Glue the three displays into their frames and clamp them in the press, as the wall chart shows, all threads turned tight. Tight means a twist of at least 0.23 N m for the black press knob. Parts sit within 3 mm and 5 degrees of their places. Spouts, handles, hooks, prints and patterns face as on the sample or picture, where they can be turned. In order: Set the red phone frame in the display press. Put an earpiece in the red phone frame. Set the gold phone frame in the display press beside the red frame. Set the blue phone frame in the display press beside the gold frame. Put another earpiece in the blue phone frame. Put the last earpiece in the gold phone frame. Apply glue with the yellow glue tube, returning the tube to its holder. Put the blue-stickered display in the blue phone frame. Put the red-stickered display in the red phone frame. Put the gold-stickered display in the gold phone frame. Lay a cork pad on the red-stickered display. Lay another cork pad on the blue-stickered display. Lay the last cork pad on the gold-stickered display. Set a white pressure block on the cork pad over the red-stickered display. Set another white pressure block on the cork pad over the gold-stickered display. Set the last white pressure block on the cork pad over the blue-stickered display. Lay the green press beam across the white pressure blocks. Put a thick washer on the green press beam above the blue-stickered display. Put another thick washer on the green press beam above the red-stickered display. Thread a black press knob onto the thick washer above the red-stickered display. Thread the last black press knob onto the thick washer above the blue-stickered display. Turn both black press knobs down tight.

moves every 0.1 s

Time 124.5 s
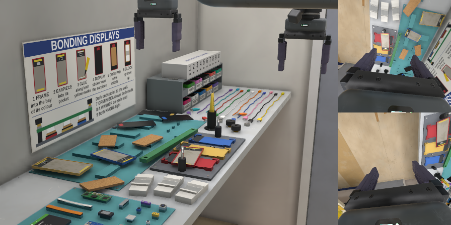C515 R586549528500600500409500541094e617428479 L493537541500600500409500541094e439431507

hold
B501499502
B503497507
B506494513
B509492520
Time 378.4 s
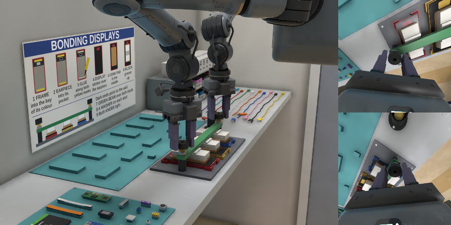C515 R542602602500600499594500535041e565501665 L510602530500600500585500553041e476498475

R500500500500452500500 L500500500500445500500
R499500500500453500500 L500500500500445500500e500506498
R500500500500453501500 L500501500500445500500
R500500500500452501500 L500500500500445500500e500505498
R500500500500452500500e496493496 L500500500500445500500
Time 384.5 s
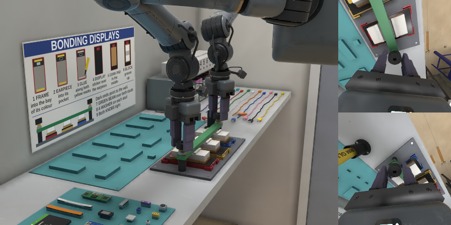C515 R542602602500600500560500420041e566505665 L510602530500600500561500420041e476495477

R500500500500453500500 L500500500500445500500
R500500500500453500500e498492500 L500500500500445500500e500504496
R500500500500453501500 L500500500500445501500
R499499500500452501500 L500500500500445501500
R500500500500452500500 L501500500500445500500
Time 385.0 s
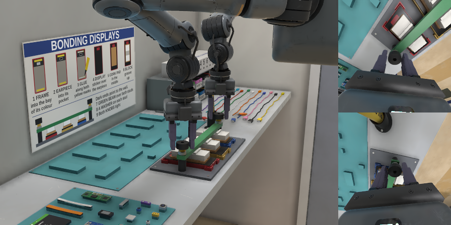C515 R542602602500600499600500499041e565502665 L510602530500600500599500514041e476499475

R500500500500452500500e496493497 L500500500500445500500e500505498
R500500500500453500500 L499500500500446500500
R500500500500453500500 L500500501500445500500
R500500500500452501500 L501500500500445500500e500505498
R500500500500452501500 L500500500500445501500
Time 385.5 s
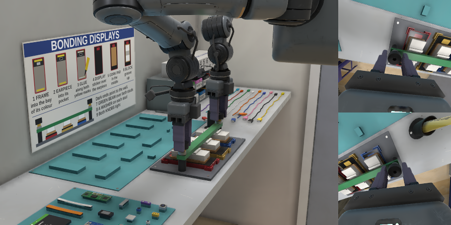C515 R542602602500600500554501584041e564499664 L510602530500600500527500596041e476502473

R500500500500453500500e497494497 L499500500500445501500
R500500500500453500500 L500500500500445500500e500504498
R500499500500452500500 L501500499500445500500
R500500500500452500500 L500500501500445500500
R501501500500453500500 L500501500500445500500e499494503
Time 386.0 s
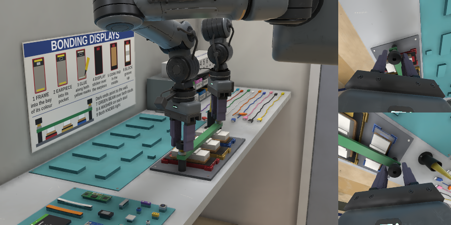C515 R542602602500600500467500594041e563496663 L510602530500600500429500571041e476506472

R500500500500453500500 L500500500500445500500e499490504
R499499500500454500500 L500499500500445500500
R500499500500457501500e498493497 L500500499500447500500
R501500500500464500500 L500500500500456500500
R500500500500473500489 L500500501500468500489e500502500
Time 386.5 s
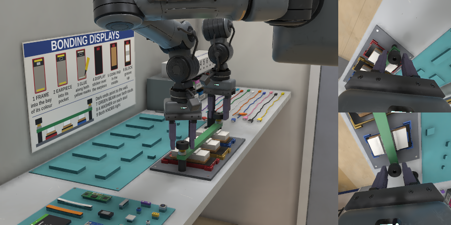C515 R542602602500600500410500543041e561493661 L510602530500600500401500485041e476505472

R499500500499486500500 L500500500500483500500
R500500500500496500500
hold
R499500500500500500500
R500500500500500500495 L500500500500500500495
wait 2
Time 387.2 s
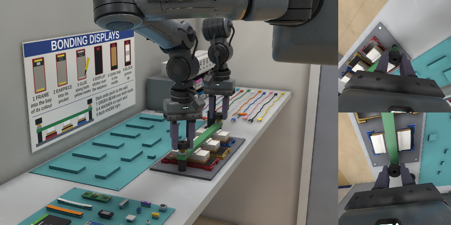C515 R542602602500600500407500536032e561493661 L510602530500600500403500476032e476505472

hold
hold
R499500500500511500500 L500500500500512500500
R499500500500523500500 L500500500500526500500
R500500500500532500500 L500500500500540500500e499494502
R500500500500540500500 L500500500500550500500
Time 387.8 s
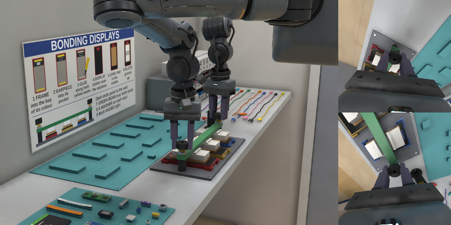C515 R542602602500600500427500569032e562494662 L510602530500600500403500522032e476504473

R500500500500545500500e502504502 L499500500500554500500
R500500500500546500500 L499500500500555500500
R500500500500547500500 L499500500500555500500e499494503
R500500500500548500500 L499500500500555500500
R500500500500548500500 L499500500500555500500
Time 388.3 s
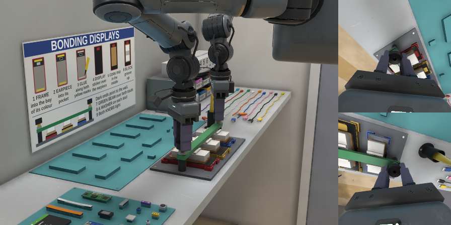C515 R542602602500600500499500600032e563497663 L510602530500600500461500592032e476501474

R500500500500548500500e502504502 L499500500500555500500e500491503
R500500500499547500500 L499500500500555500500
R500500500499547500500 L499500500500555500500
R500500500499548499500 L499500500500555500500
R500500500499548500500e502504500 L499500500500555500500e500491504
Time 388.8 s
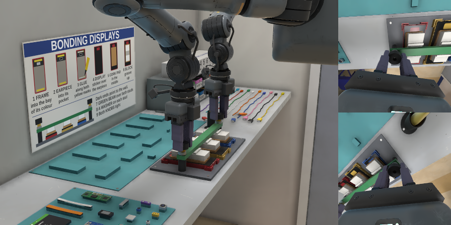C515 R542602602500600500584500554032e565501664 L510602530500600500569500572032e476498475

R500500500500548500500 L499500500500555500500
R500500500500548500500 L499500501500555500500
R499500499500547500500 L499500501500555500500
R499500500499547500500e501504501 L499500501500555500500e500491505
R499500499499548500500 L499500501500555500500
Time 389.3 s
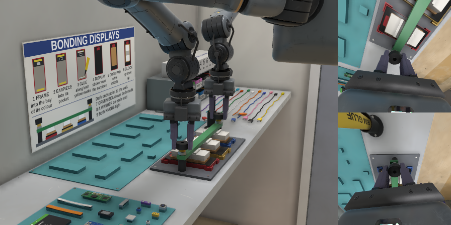C515 R542602602500600500594500466032e565503665 L510602530500600500597500475032e476494478

R499500500499548500500 L500500501500555500500
R499500499499548500500 L500500501500555500500
R499500500499547500500e501503501 L500500501500555500500e499504498
R499500500499546500500 L500500501500555500500
R499500500499543500500 L500500500500554500500
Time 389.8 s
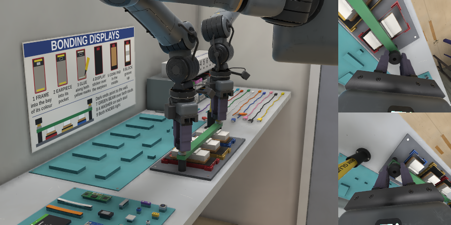C515 R542602602500600500540500408032e566505665 L510602530500600500536500407032e476493478

R499500500499536500500 L500500500500544500500
R499500500499527500500 L500500500500531500500
R499500500499515500500 L500500500500517500500
hold
L500500500500501500500
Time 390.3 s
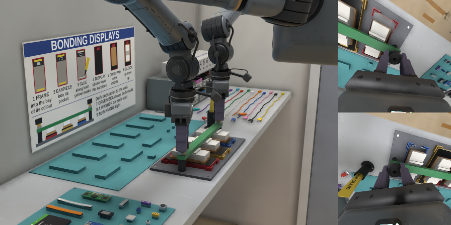C515 R542602602500600500499500400032e567507666 L510602530500600500487500401032e476492479

hold
R499500500499500500510 L500500500500500500510
R499500500499500500509 L500500500500500500509
hold
hold
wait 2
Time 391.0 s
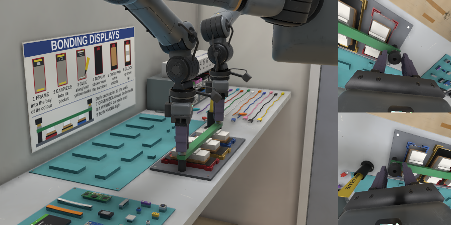C515 R542602602500600500499500400042e567507666 L510602530500600500486500401041e476492479

R500500500500498500500 L500500500500498500500
R500500500500489500500e498495499 L500500500500488500500
R500500500500478500500 L500500500500475500500
R501500500500468500500 L500500500500461500500
R500500499500460500500 L500500500500450500500e500503499
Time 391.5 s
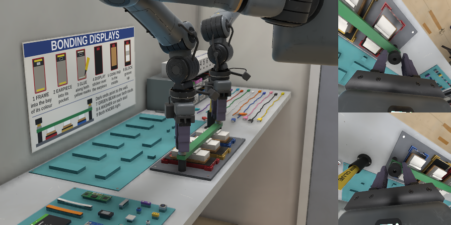C515 R542602602500600499530500405041e567506666 L510602530500600500523500403041e476494478

R500500500500455500500 L500500500500446500500
R500500500500453500500 L499499500500445501500
R501500500500453500500e498495499 L500500500500445500500
R500500500500453501500 L501500500500445500500
R499500500500452501500e498494499 L500500500500445500500
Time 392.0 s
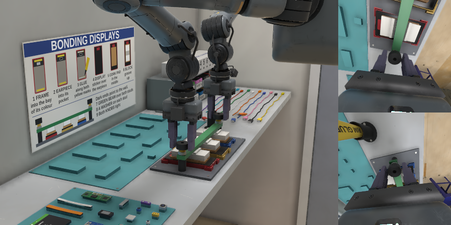C515 R542602602500600499593500463041e566504665 L510602530500600500596500472041e476497476

R500500500500452500500 L500500500500445500500
R500500500500453500500 L499500500500445501500e500505499
R500500501500453500500e496493497 L500500501500445501500
R500499500500452501500 L501500501500445500500
R500499500500452501500 L500500500500445500500
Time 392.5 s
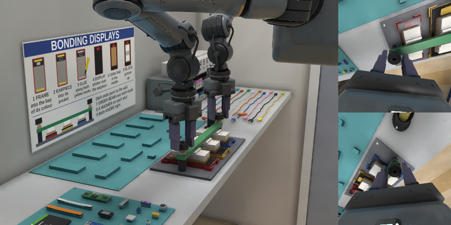C515 R542602602500600499586501551041e565500664 L510602530500600500572500570041e476500475

R501500500500453500500 L500500499500445500500e500506497
R500500500500453500500 L500500500500445500500
R499500500500452500500e497493498 L500500500500445500500
R500500500500452500500 L500500500500445500500
R500500500500452501500 L500500500500445500500e500505497
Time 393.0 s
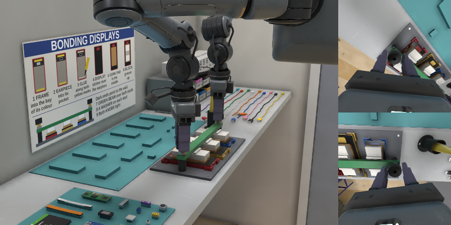C515 R542602602500600499511501599041e563497663 L510602530500600500474500597041e476504473

R500500500500453501500 L500500500500445500500
R500500500500453500500e497492497 L500500500500445500500e501502499
R500500500500453500500 L500500500500445500500e500493504
R500500500500454500500 L500500500500445500500e499492503
R501500500500457500500 L500500500500447500500
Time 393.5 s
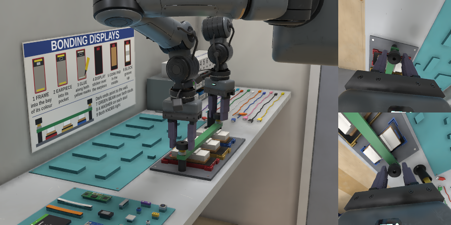C515 R542602602500600500429500570041e562494662 L510602530500600500403500525041e476503473

R500500500500465500500 L500500500500457500500
R500500500500474500484 L500500500500469500484
R499500500500485501500 L500500500500483500500
hold
L500500500
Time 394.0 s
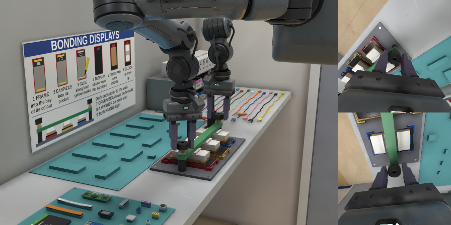C515 R542602602499600500407499536041e561493661 L510602530500600500403500476033e476505472

L500500500500500500500
hold
hold
L500500500500500500490
R500500500500500500490
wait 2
R500500500500510500500 L500500500500512500500e500495503
R500500500500522500500 L500500500500526500500
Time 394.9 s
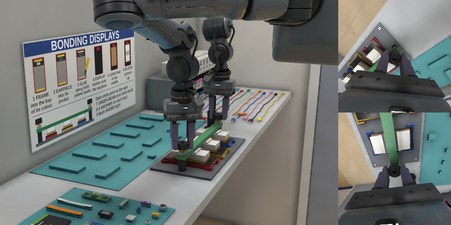C515 R542602602499600500409500542033e562493662 L510602530500600500401500483033e476504472

R500500500500532500500e500502500 L500500500500539500500
R500500500500539499500 L500500500500549500500
R500500500500544499500 L499500500500554500500
R500500500500546499500 L499500500500555500500e499494504
R500500500499547499500 L499500500500555500500
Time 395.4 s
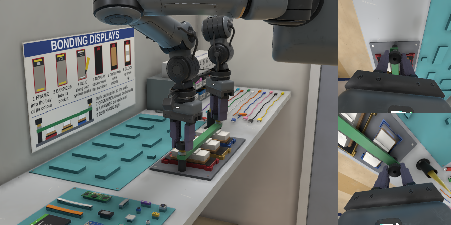C515 R542602602499600500462500593033e562496663 L510602530500600500427500568033e476502474

R500500500499547499500 L499500500500555500500
R500500500499547499500e502503502 L499500500500555500500e501493504
R500500500499546500500 L499500500500555500500
R500500500499547500500 L499500500500555500500
R500500500499547500500 L499500500500555500500e500493503
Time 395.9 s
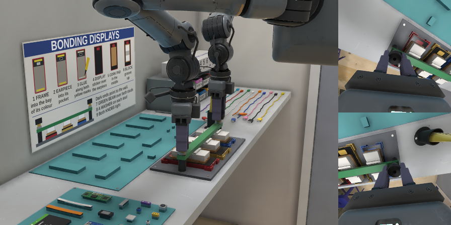C515 R542602602500600500549500587033e563499663 L510602530500600500523500597033e476499475

R500500499499547500500 L499500500500555500500
R500500499499547500500 L499500500500555500500
R500500499499547500500e502503503 L499500500500555500500e501492506
R500500499499547500500 L499500500500555500500
R500500499499547500500 L499500501500555500500
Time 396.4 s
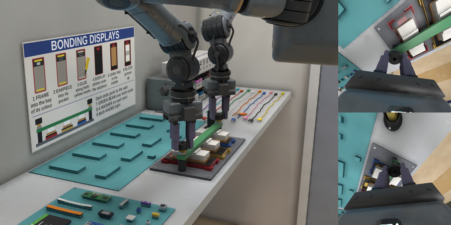C515 R542602602500600500599500515033e564502664 L510602530500600500596500528033e476494477

R499500499499547500500 L499500501500554500500
R499500499499547500500e503504502 L500500501500555500500e500492504
R499500500500547500500 L500500500500555500500
R500500501500546500500 L500500500500556500500e500503499
R500500501500544500500 L500500500500555500500
